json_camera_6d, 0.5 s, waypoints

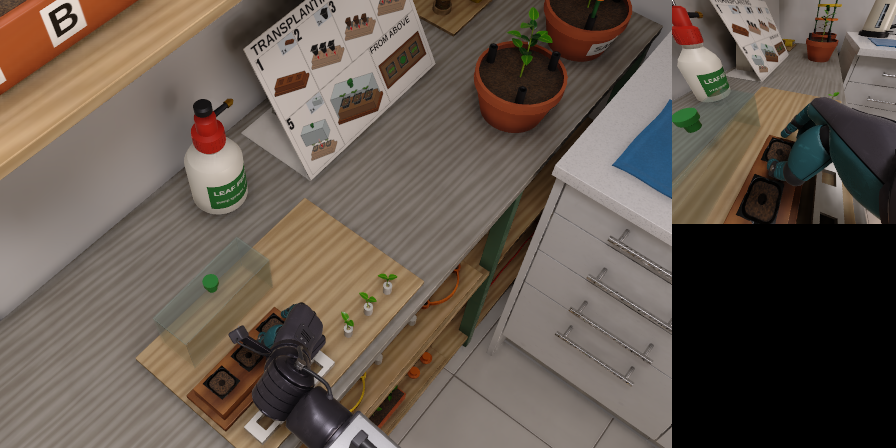R -100 167 1283, -45 12 88, 65 -64 42, 20, tips 15 20 122, 15 74 123, 7 36 84, -8 31 77, -18 32 69. Base. Camera 1240, 0 -55 -84
{"arm": {"position": [-0.100, 0.167, 1.283], "rotation": [-0.613, -0.763, -0.207, 0.649, -0.635, 0.418], "gripper": 0.020, "thumb": [0.015, 0.020, 0.122], "index": [0.015, 0.074, 0.123], "middle": [0.007, 0.036, 0.084], "ring": [-0.008, 0.031, 0.077], "little": [-0.018, 0.032, 0.069]}, "base": [0.000, 0.000, 0.000]}

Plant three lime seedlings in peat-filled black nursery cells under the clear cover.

{"arm": {"position": [-0.093, 0.164, 1.273], "rotation": [-0.613, -0.763, -0.207, 0.649, -0.635, 0.418], "gripper": 0.012, "thumb": [0.015, 0.026, 0.122], "index": [0.015, 0.066, 0.123], "middle": [0.006, 0.037, 0.087], "ring": [-0.009, 0.031, 0.078], "little": [-0.018, 0.032, 0.069]}, "base": [0.000, 0.000, 0.000]}
